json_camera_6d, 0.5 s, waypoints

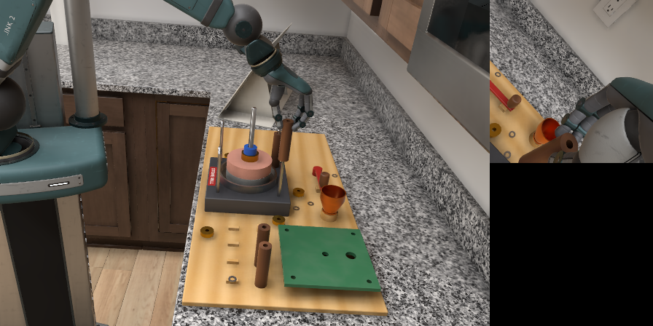R 94 -86 994, -6 88 46, 99 0 13, 15, tips 16 31 125, 25 60 125, 7 61 126. Base. Camera 1556, 8 -87 -49
{"arm": {"position": [0.094, -0.086, 0.994], "rotation": [-0.112, -0.468, 0.876, 0.992, -0.001, 0.127], "gripper": 0.015, "thumb": [0.016, 0.031, 0.125], "index": [0.025, 0.060, 0.125], "middle": [0.007, 0.061, 0.126]}, "base": [0.000, 0.000, 0.000]}

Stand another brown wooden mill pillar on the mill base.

{"arm": {"position": [0.087, -0.014, 1.034], "rotation": [-0.112, -0.469, 0.876, 0.992, 0.000, 0.127], "gripper": 0.000, "thumb": [0.018, 0.052, 0.118], "index": [0.022, 0.052, 0.123], "middle": [0.006, 0.048, 0.120]}, "base": [0.000, 0.000, 0.000]}
